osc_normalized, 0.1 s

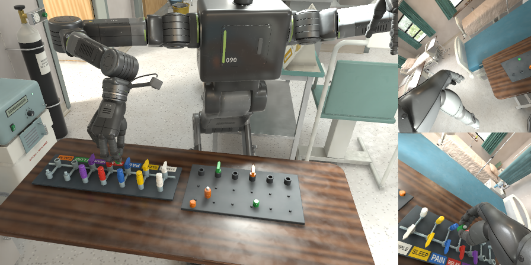R 416 -387 975, 1 0 -100, 94 -34 0, 7, tips 15 36 124, 24 58 125, 6 59 125, -10 42 56, -22 42 51. L 352 268 1226, 0 0 -100, -100 0 0, 96, tips 15 12 123, 21 -106 124, 4 -106 125, -13 -107 122, -28 -104 102. Base. Camera 1052 -239 1476, -82 8 -57, 9 100 0

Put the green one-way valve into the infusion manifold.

[-0.027, -0.159, -0.002, -0.003, 0.001, 0.006, 1.00, 0.000, 0.000, 0.000, 0.000, 0.000, 0.000, 0.000, 0.000, 0.000, 0.000, 0.000, 0.000, 0.000, 0.000, 0.000, -0.002, -0.002, 0.001, 0.000, 0.000, 0.000, -1.00, 0.000, 0.000, 0.000, 0.000, 0.000, 0.000, 0.000, 0.000, 0.000, 0.000, 0.000, 0.000, 0.000, 0.000, 0.000, 0.000, 0.000, 0.000]
